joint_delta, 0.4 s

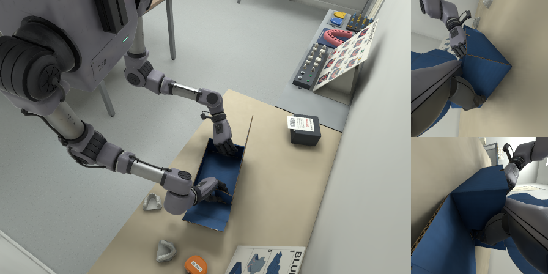R joints -10 -10 92 45 -55 -130, 428 -74 20, 69 9 -72, -5 100 7, 0, tips 13 40 123, 21 54 125, 5 52 126, -11 51 122, -29 53 109. L joints -12 -1 98 49 -58 -113, 409 138 25, 57 -7 -82, -6 99 -12, 6, tips 13 -36 124, 21 -56 124, 5 -59 123, -12 -60 122, -32 -66 109. Torso joints 650. Base. Camera 479 -512 944, -16 59 -79, 96 29 3

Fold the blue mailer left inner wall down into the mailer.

R499504488514507483500t504518493i499490496m500494497r500498499l500500500 L568516456486355630501t502501500i500500500m500499501r500500500l500501500 B500500500
